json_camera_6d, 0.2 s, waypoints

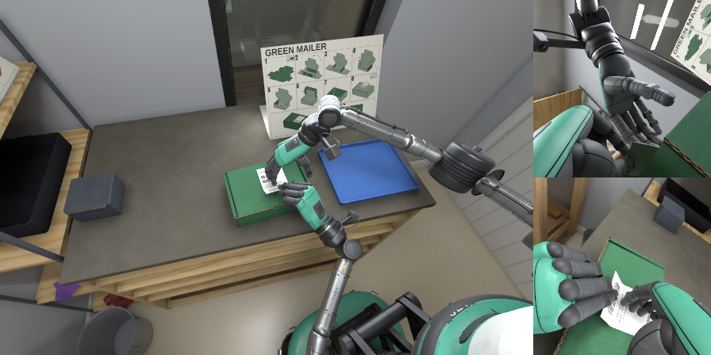R 71 0 696, 16 60 78, -98 19 5, 87, tips 15 -4 125, 21 98 125, 4 97 124, -12 98 122, -27 95 107. L 43 34 665, -79 -23 57, 12 85 51, 0, tips 16 -39 124, 17 -53 125, 7 -45 65, -10 -43 58, -21 -41 52. Base. Camera 679, 1 -55 -84
{"right": {"position": [0.071, 0.000, 0.696], "rotation": [0.119, 0.778, -0.617, -0.980, 0.191, 0.051], "gripper": 0.087, "thumb": [0.015, -0.004, 0.125], "index": [0.021, 0.098, 0.125], "middle": [0.004, 0.097, 0.124], "ring": [-0.012, 0.098, 0.122], "little": [-0.027, 0.095, 0.107]}, "left": {"position": [0.043, 0.034, 0.665], "rotation": [0.604, -0.466, 0.646, 0.117, 0.854, 0.507], "gripper": 0.000, "thumb": [0.016, -0.039, 0.124], "index": [0.017, -0.053, 0.125], "middle": [0.007, -0.045, 0.065], "ring": [-0.010, -0.043, 0.058], "little": [-0.021, -0.041, 0.052]}, "base": [0.000, 0.000, 0.000]}

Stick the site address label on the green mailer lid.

{"right": {"position": [0.072, 0.003, 0.702], "rotation": [0.118, 0.774, -0.623, -0.977, 0.202, 0.065], "gripper": 0.087, "thumb": [0.015, -0.004, 0.124], "index": [0.021, 0.098, 0.125], "middle": [0.004, 0.098, 0.125], "ring": [-0.012, 0.098, 0.122], "little": [-0.028, 0.098, 0.105]}, "left": {"position": [0.043, 0.035, 0.663], "rotation": [0.604, -0.466, 0.646, 0.118, 0.854, 0.506], "gripper": 0.000, "thumb": [0.016, -0.038, 0.124], "index": [0.017, -0.056, 0.125], "middle": [0.007, -0.045, 0.064], "ring": [-0.011, -0.042, 0.057], "little": [-0.021, -0.042, 0.052]}, "base": [0.000, 0.000, 0.000]}
